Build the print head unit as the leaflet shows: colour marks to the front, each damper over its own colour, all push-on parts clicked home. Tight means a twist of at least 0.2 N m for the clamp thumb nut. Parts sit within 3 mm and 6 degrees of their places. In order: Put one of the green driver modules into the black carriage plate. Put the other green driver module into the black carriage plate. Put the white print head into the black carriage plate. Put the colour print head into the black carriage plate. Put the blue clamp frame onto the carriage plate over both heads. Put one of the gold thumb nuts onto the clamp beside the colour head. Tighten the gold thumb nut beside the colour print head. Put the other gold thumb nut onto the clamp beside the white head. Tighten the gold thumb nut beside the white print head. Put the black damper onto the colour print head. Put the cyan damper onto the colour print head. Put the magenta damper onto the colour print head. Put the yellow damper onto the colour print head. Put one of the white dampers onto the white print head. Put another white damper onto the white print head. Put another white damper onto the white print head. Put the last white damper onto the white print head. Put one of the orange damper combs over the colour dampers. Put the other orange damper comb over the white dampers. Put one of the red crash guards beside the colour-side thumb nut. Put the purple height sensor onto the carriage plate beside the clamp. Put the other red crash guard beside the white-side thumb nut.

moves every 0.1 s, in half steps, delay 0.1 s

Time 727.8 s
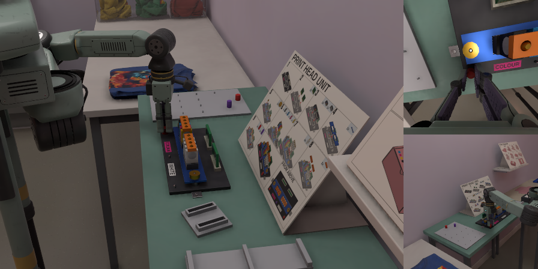C528 R474655550500600500497500400015e385603566

hold
R500496500500500500510
R502496500500500500509
hold
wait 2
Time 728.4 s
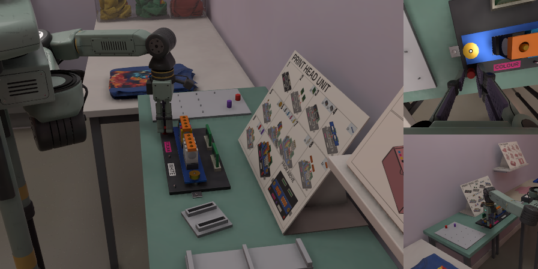C528 R474655550500600500497500400024e386603566

hold
hold
hold
R498502500
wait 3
R500476500
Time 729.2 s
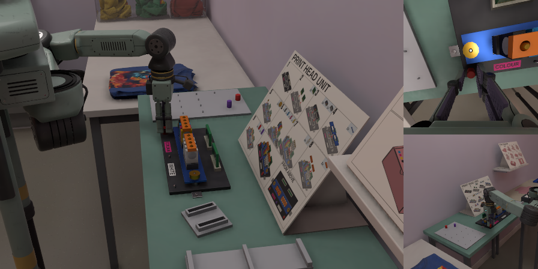C528 R474655550500600500497500400024e385603566

R505454503
R526454524
R550470547
R567486563
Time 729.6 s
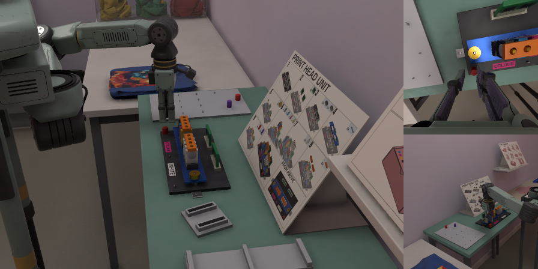C528 R479646555500600500497500400024e391599567

R576494569
R579498573
R577500573
R579500573
